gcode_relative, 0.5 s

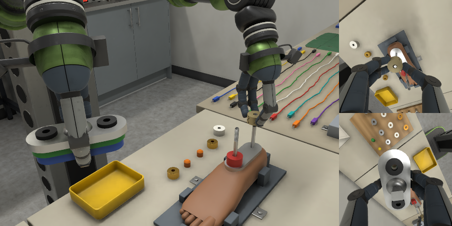R 556 -327 248, -4 2 -100, -86 51 5, 30, tips 0 -23 144, 12 24 146, -12 24 146. L 613 36 155, -3 1 -100, 83 -56 -3, 23, tips 0 21 145, 12 -19 146, -12 -19 146. Base. Camera 865 -500 464, -60 65 -47, 75 66 -4

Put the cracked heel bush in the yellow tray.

T1 G91 G1 X0.0 Y0.0 Z0.0 A0.0 B0.0 C0.0 S14.9
T1 M100 (thumb) 0.0 -1.1 1.0
T1 M100 (index) 0.0 -1.1 -1.0
T1 M100 (middle) 0.0 -1.1 -0.1
T2 G91 G1 X-56.7 Y-64.5 Z22.5 A0.0 B-0.2 C-9.7 S7.8
